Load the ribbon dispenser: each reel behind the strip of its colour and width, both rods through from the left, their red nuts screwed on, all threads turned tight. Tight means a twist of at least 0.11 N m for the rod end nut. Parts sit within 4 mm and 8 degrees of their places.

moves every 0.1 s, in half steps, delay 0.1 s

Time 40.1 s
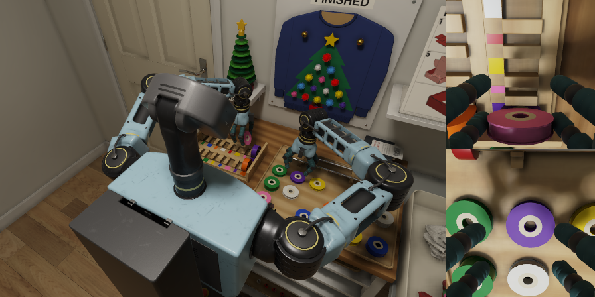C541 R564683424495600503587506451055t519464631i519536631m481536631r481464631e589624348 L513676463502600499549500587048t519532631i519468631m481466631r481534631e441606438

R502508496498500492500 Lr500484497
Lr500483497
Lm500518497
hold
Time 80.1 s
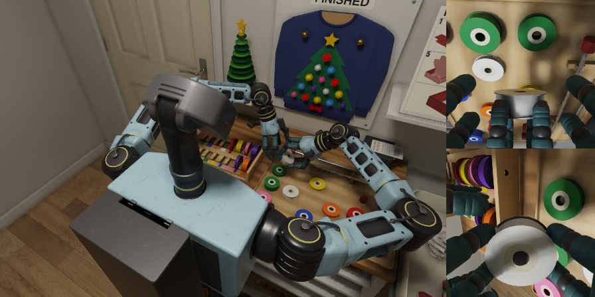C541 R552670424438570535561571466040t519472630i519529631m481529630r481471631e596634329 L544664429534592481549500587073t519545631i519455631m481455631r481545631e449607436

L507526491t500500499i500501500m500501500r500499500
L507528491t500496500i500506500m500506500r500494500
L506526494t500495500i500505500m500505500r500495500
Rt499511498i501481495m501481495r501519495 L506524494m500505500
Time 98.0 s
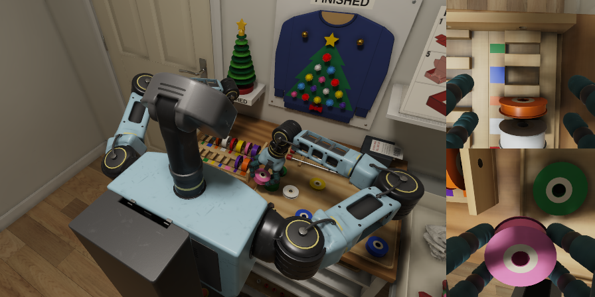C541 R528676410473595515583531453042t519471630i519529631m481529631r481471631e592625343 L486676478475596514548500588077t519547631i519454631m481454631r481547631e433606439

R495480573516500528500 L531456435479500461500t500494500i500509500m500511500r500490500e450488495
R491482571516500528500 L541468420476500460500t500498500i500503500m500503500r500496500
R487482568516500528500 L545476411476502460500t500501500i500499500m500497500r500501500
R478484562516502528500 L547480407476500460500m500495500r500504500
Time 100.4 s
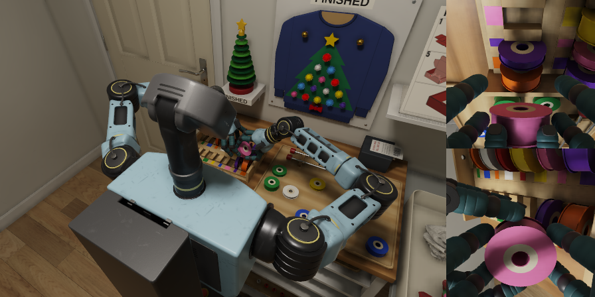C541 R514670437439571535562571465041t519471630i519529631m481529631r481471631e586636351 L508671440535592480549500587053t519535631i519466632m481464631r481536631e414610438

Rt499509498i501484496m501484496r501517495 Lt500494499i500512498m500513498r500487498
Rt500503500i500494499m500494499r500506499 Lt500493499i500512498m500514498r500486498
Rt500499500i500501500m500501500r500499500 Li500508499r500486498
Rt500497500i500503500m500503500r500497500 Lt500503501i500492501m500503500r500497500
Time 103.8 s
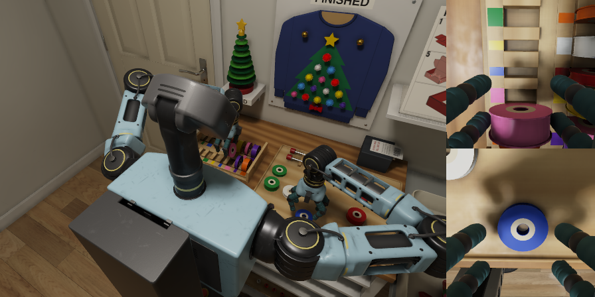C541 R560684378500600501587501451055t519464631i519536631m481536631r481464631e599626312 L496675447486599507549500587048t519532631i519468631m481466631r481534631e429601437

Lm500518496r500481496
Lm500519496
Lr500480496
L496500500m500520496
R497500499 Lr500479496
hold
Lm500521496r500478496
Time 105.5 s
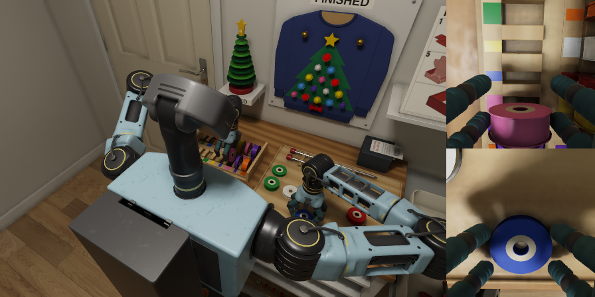C541 R561695379500600500587500451046t519469631i519531631m481532631r481468631e599629313 L496682447487599507548500588048t519532631i519468631m481466631r481534631e430604438

R499504498t500507499i500489498m500488498r500512498 L494508501
Rt500513497i500480495m500479495r500521495 L492504502m500526494
Rt500515496i500477493m500476493r500524493 L494504501503500505500r500474494
R499498498 L499506498506500510500
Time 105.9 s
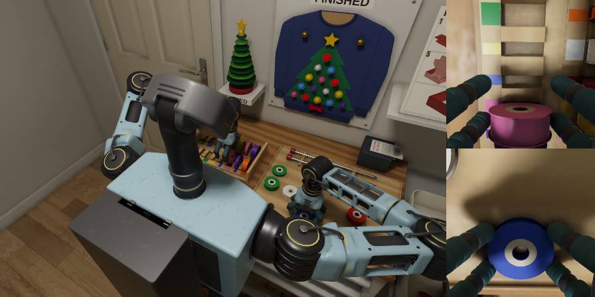C541 R561695379500600501587501451042t519471631i519529631m481530631r481470631e599630313 L495684448487599507548501588048t519532631i519468631m481466631r481534631e430604438

R499484498t500513497i500479494m500478494r500522494 L508510493510500517500m500527494r500474493
R498464501t500512497i500480495m500479494r500521494 L514512492513500522500t500507500i500493501m500521496r500479495
R495442512506500510500i500481495r500520494 L513512490515500526500t500515500i500485501m500511499r500489499
R490430527511500522500t499511497i500482495m500480495r500520495 L511512491514500524500i500486500m500509499r500492499
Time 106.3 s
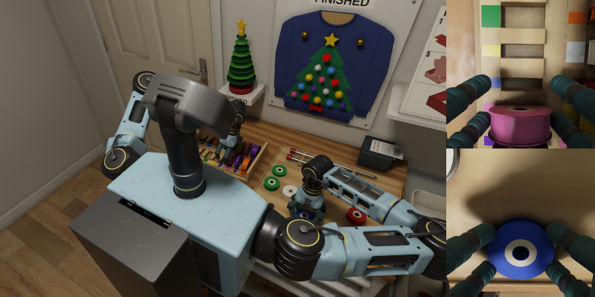C541 R561693379500600501587500451040t519472630i519528631m481530631r481470631e599629313 L496685447478597511548501588050t519533631i519467631m481466631r481534631e436604438

R483434550516500530500 L506510494m500507500r500494500
R477442574519500535500m500481495 L502506496505500509500m500504500r500496500
R471452592521500536500i500481495m500479494 Lm500502500r500498500
R466456604521500536500t500512497i500480495m500478494r500522494 Lm500500499r500500499
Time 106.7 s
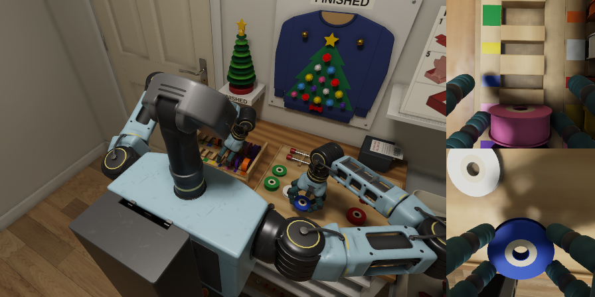C541 R558682386485599508586517451040t519472630i519529631m481530631r481470631e599627313 L497687446468593517548500588076t519547631i519454631m481465632r481535632e445605436

R467458608522500538500 Lm500498500r500502500
R465460609522500538500e492508561 Lm500496500r500505500
R458464606522500538500e492510556 Lm500495500r500507500
R450466600522500538500 Lm500492500r500509500
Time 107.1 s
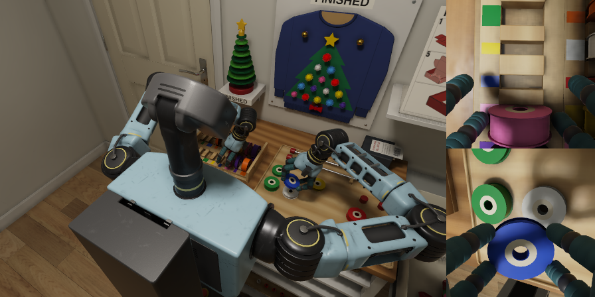C541 R553675404464591519580541455040t519472630i519529631m481530631r481470631e598628322 L497687447467593518548500588077t519547631i519454631m481463632r481537631e445604436

R437474586521502536500 Lm500492500r500507500
R431480571522502533500 L497494499r500505500
R431486553519502528500 L496478498
R440492536514500524500 L498458497499500498500
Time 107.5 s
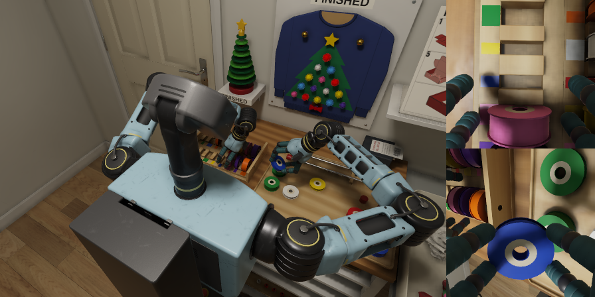C541 R543670420446579530569561461040t519472630i519529631m481530631r481470631e596631331 L497687447467593518548500588077t519547631i519453631m481455632r481545632e445605436

R461496521 L499444498495500491500
L499438498493500484500
L506436494486500473500
L516438488481500467500i500501500m500499500e445484502
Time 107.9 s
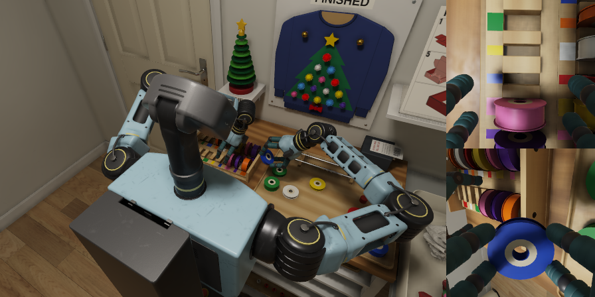C541 R535669425438571534562570465040t519472630i519529631m481530631r481470631e595634334 L497679446471595516548500588077t519547631i519453631m481453632r481546632e441601436

L534446480479502464500t500496500i500507500m500505500r500495500
L550458470479502461500t500498500i500501500m500502500r500499500
R499500498 L562470463478500459500t500496500i500506500m500504500r500495500
L569478459478500459500t500501500i500498500m500499500r500501500
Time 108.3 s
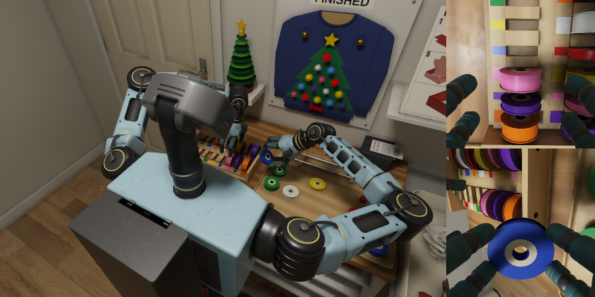C541 R535669425438571534562571465040t519472630i519529631m481530631r481470631e595634334 L503670443491599505549500587072t519545631i519457631m481456632r481544632e433599436

L570480458478500459500t500501500
L570482458478500459500
L569482459478500462500
L564484462480500466500
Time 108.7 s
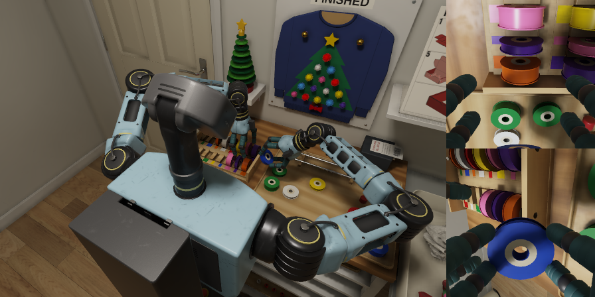C541 R535669425438571534562571465040t519472630i519529631m481530631r481470631e595634334 L515666436514599492549500587073t519545631i519456631m481455632r481545632e431602438

L552488469483500471500
L539492475488500477500
L523494484494500485500
hold
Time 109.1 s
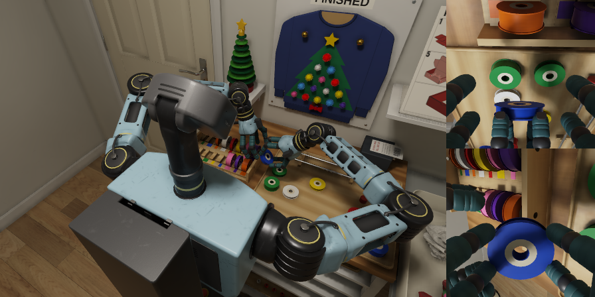C541 R535669425438571534562571465040t519472630i519529631m481530631r481470631e595634334 L525664431531594482549500587074t519545631i519455631m481455632r481545632e432606439

L502498496498500497500
hold
hold
L500510496t500495500i500505500m500503499r500496499
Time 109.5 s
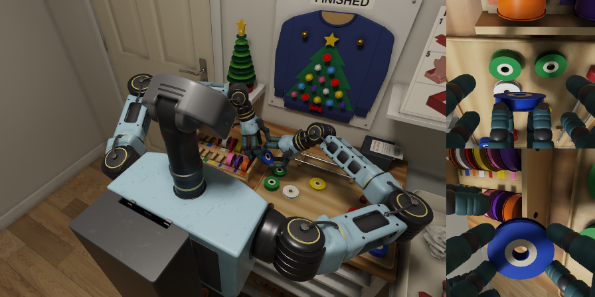C541 R535669425438571534562571465040t519472630i519529631m481530631r481470631e595634334 L527664430534592481549500587074t519545631i519455631m481455632r481545632e431607439

L503522493499500498500
L505530492m500504500r500496500
L505530492t500498500i500504500m500504500r500496500
L505528492t500494500i500510500m500510500r500490500
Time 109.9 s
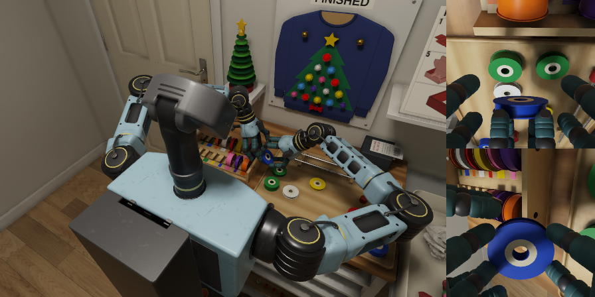C541 R535669425438571534562571465040t519472630i519529631m481530631r481470631e595634334 L527667429534592480549500587065t519541631i519459631m481458631r481541631e432608439

L505524492t500495500i500505500m500505500r500495500
L504516495t500495500i500505500m500505500r500495500
Rt499511498i501480494m501479494r501521494 L502508496t500499500i500501500m500501500r500498500
Lt500497499i500507499m500507499r500492499
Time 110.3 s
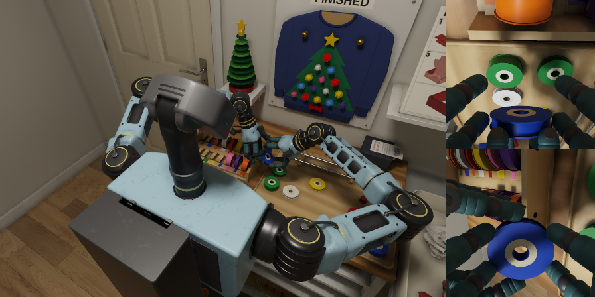C541 R535669425438571534562571465040t519472630i519529631m481530631r481470631e595634334 L528671428534592480549500587054t519535631i519465631m481464631r481536631e433610440

Rt499508498i501485496m501484496r501516496 Lt500494499i500511498m500512498r500487498
Rt500503499i500495499m500494499r500506499 Lt500492499i500513498m500514498r500485498
Rt500499500i500501500m500501500r500499500
Rt501497500i500503500m500503500r500497500 Lt500503500i500493501m500502500r500496500
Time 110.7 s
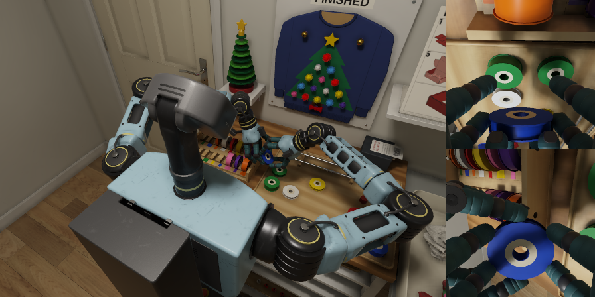C541 R535669425438571534562571465042t519471630i519529631m481530631r481470631e595634334 L529671428535592480549500587039t519530630i519475630m481466631r481535631e434610440

Rt500495500i500505500m500505500r500495500 Lt500505501i500490502m500503500
Rt500491500i500509500m500509500r500491500 Lt500504501r500495501
Rr500493500 Lm500505500r500494500
Ri500505500m500504500r500496500 Lr500493500
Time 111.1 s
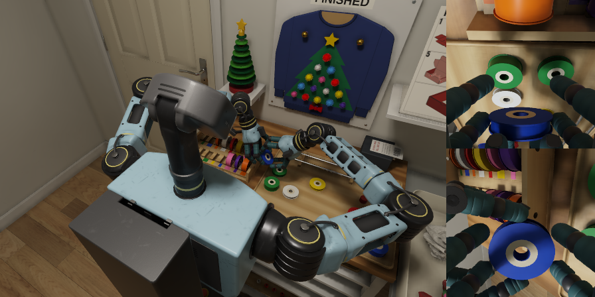C541 R535669425438571534562571465052t519466630i519534631m481536631r481465631e595634334 L529671428534592480549500587046t519532631i519470631m481465631r481536631e434610440

Lm500506500
Lm500507500r500492499
R501496497t500501500i500499500m500499500r500501500 Lm500508500r500492499
R509484492t500505500i500492500m500493500r500507500
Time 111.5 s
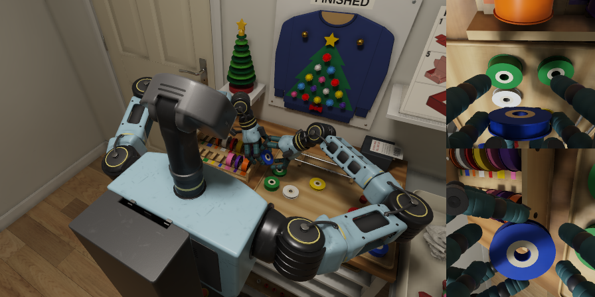C541 R535669425438571534562571465062t519461630i519539631m481540631r481461631e595634334 L529671428534592480549500587048t519532631i519468631m481465632r481535632e434610440

R521474485t500503500i500497500m500497500r500503500 Lm500509499r500491499
R535472481500500496500t500507500i500491499m500491499r500509499
R544478481497500490500t500500501i500501500m500501500r500499500 L497500499m500510499r500490499e502494499
R557494482489500481500m500501500 L484498507502500503500m500511498r500490498
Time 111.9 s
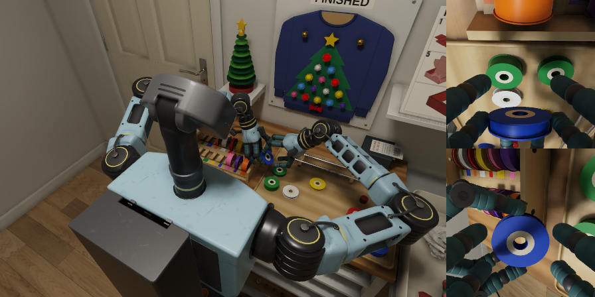C541 R539665423439572534563570465050t519466631i519533630m481534631r481467631e596632332 L529671428534592480549500587048t519532631i519468631m481465632r481535632e434610440

R567512483484500472500 L466498518504500507500r500489498
R578524482479500464500 L440498531507500512500m500512498
R585530482478500459500 L421498543510500517500r500488498
R587532481477500458500 L403498553512500521500m500512498
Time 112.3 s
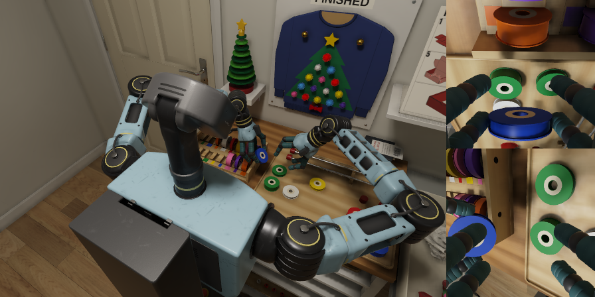C541 R552668420451583527572556459054t519464631i519535631m481536631r481464631e596629331 L522671432530594483549500587048t519532631i519468631m481465631r481535631e431608439

R587532481477500458500 L395498558514500524500m500513498r500487498
R585534482476500456500 L390498561514500527500
R582536481476500456500 L388498562514500527500m500514498
R576542483477500458500 L393504559514500527500m500514497r500486497e454492490
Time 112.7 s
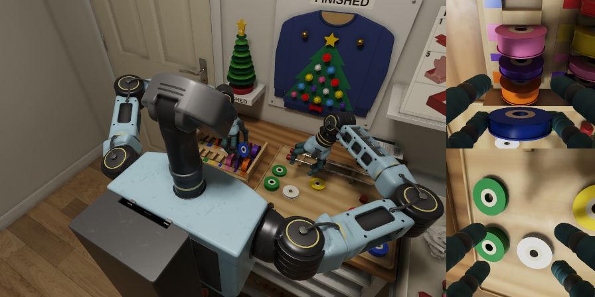C541 R567674417473595515583531454055t519464631i519535631m481536631r481464631e596626333 L505671442518598490549500587048t519532631i519468631m481465631r481534631e421607438

R568548485478500459500 L403512553513500525500m500515497e464496491
R556548488481500465500 L424522541511500522500r500485497e478500494
R542544489485500471500 L446528527510500517500m500516497e487506498
R524528493491500482500 L469522514e497502499
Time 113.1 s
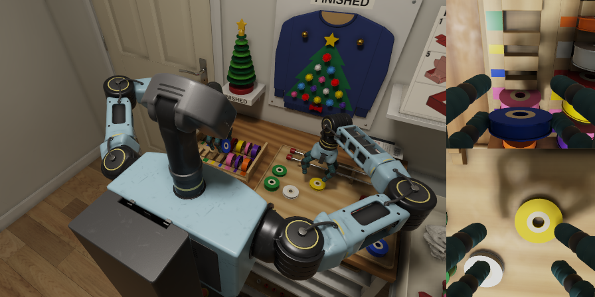C541 R578682415494600503587507451055t519464631i519536631m481536631r481464631e594625337 L489674451505600497549500587048t519532631i519468631m481466631r481534631e413606437

R511514496 L484514505r500484497
Lm500517497
R499500498499500498500 L497500499r500483497
Lm500518496
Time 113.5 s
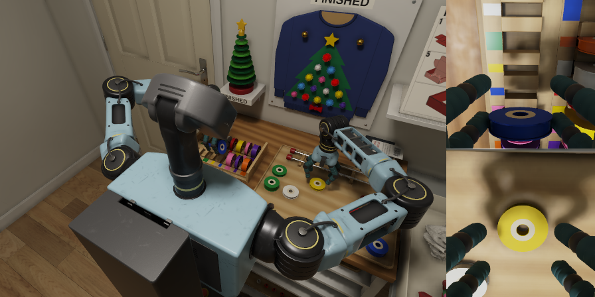C541 R581684414500600500587500451055t519464631i519535631m481536631r481464631e594625338 L486676452502600499549500587048t519532631i519468631m481466631r481534631e412607437

R499500498 Lr500482497
hold
Lm500519496r500481497
R500500496
hold
Lm500520496r500480496
Lr500479496
